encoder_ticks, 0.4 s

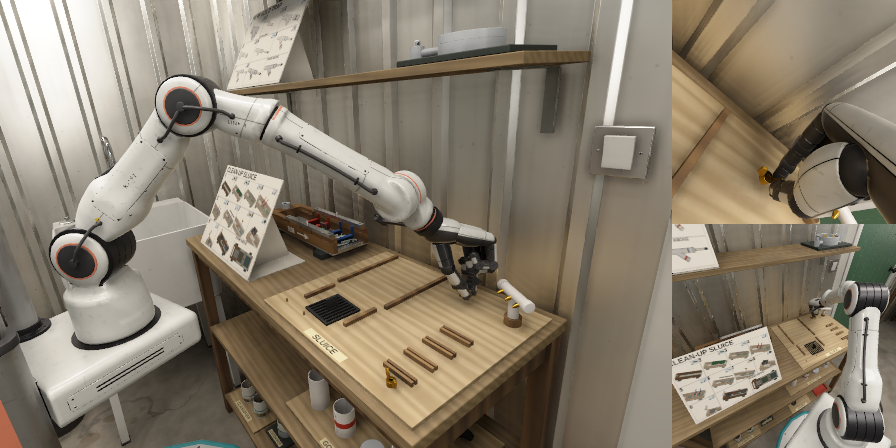R joints 53 38 86 32 17 -69, 552 -595 47, -1 -26 -96, 91 -41 10, 0, tips 22 58 176, 24 77 178, 9 62 97, -14 57 87, -30 57 78. Torso joints 478. Base. Camera -213 -814 483, 75 57 -33, 58 -81 -7
2655,2475,3027,2412,2247,1260,0,22,58,176,24,77,178,9,62,97,-14,57,87,-30,57,78,478,0,0,2048

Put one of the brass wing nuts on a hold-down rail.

2655,2467,3023,2382,2259,1286,0,23,73,171,26,61,172,9,62,90,-14,59,80,-30,59,73,478,0,0,2048
